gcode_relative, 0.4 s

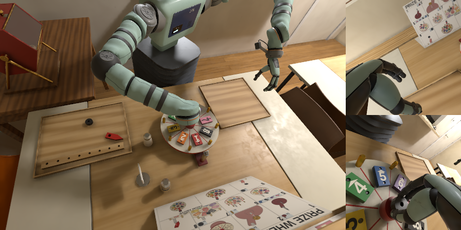R 488 -289 101, 0 -1 -100, -18 98 -1, 24, tips 12 21 104, 18 57 105, 3 58 105. L 595 42 192, -9 -28 -96, -94 33 -1, 57, tips 13 -4 104, 18 -74 105, 4 -74 105. Base. Camera 684 -635 706, -37 42 -83, 68 73 7

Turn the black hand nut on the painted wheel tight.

T1 G91 G1 X0.0 Y0.1 Z-1.1 A-0.4 B-0.2 C-42.5 S9.0
T2 G91 G1 X0.0 Y0.0 Z0.0 A0.0 B0.0 C0.0 S57.9
